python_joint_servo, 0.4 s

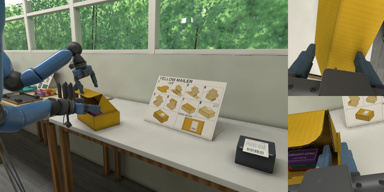R joints -34 -19 103 -78 -44 82, 486 -123 126, 96 -16 -22, -16 -99 5, 22. L joints -29 20 105 -6 -109 -74, 531 -7 210, 29 -5 -96, -94 17 -29, 80. Torso joints 736. Base. Camera -90 -871 405, 78 59 -23, 61 -79 1
right.servo_j([-0.594, -0.329, 1.797, -1.361, -0.760, 1.438])
right.gripper.move(0.022)
left.servo_j([-0.500, 0.348, 1.836, -0.097, -1.899, -1.290])
left.gripper.move(0.080)
torso.move(0.736)
base.move(0.000, 0.000, 0.000)

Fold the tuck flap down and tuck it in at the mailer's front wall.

right.servo_j([-0.450, -0.389, 2.109, -0.650, -0.896, 0.554])
right.gripper.move(0.016)
left.servo_j([-0.498, 0.348, 1.838, -0.097, -1.898, -1.291])
